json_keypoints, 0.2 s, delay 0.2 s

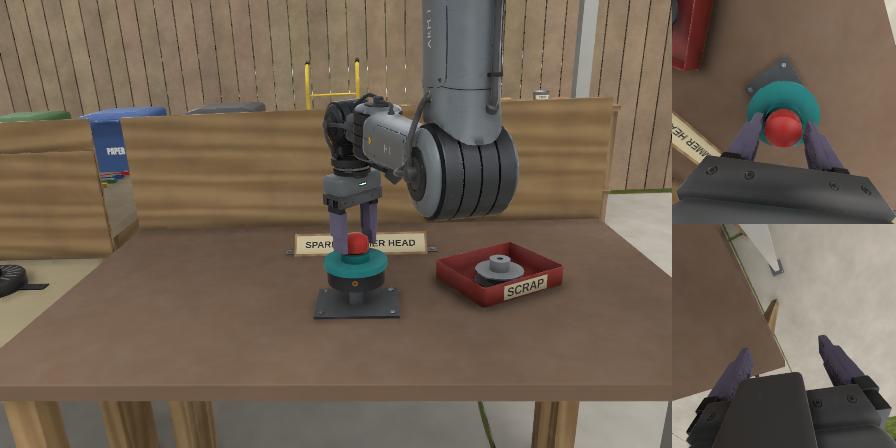R 315 -233 129, 0 0 -100, 0 -100 0, 94. L 309 420 126, 0 0 -100, -82 57 0, 58. Base. Camera -546 221 467, 91 25 -33, 24 -97 -5
{"right": {"points": [315.4, -232.6, 249.3, 315.5, -175.6, 129.3, 315.5, -289.6, 129.3]}, "left": {"points": [308.2, 420.1, 246.3, 276.8, 442.3, 126.2, 340.5, 398.1, 126.4]}, "base": [0.0, 0.0, 0.000]}

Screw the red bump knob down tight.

{"right": {"points": [315.3, -232.7, 249.5, 315.4, -175.7, 129.5, 315.4, -289.7, 129.5]}, "left": {"points": [308.5, 420.7, 246.2, 271.7, 409.9, 126.1, 345.9, 432.2, 126.3]}, "base": [0.1, -0.1, 0.000]}
